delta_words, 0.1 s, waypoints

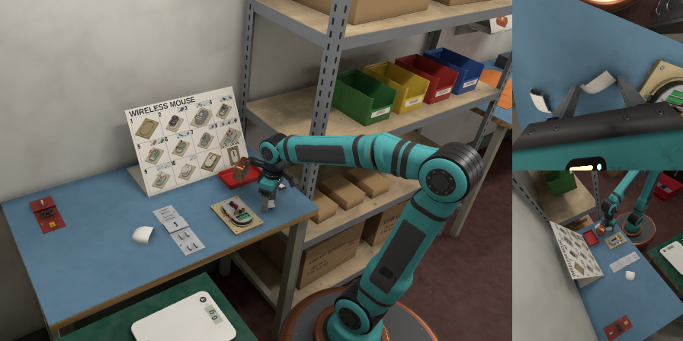R 125 1017 1224, 0 100 0, -41 0 -91, 69. Camera 1829, 5 58 81, 100 -8 0

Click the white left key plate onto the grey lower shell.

R right 0 tipaway 0 close 3
